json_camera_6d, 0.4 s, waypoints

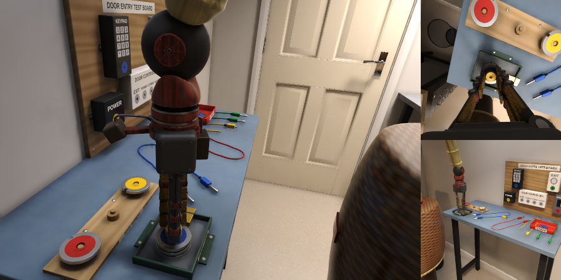R -60 137 443, -7 90 43, -17 -43 89, 26. Camera 372, 7 -90 -43
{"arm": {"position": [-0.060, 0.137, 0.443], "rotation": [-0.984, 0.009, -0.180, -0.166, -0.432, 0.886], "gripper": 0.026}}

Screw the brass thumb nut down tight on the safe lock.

{"arm": {"position": [-0.060, 0.136, 0.443], "rotation": [-0.986, 0.004, -0.166, -0.152, -0.433, 0.889], "gripper": 0.040}}
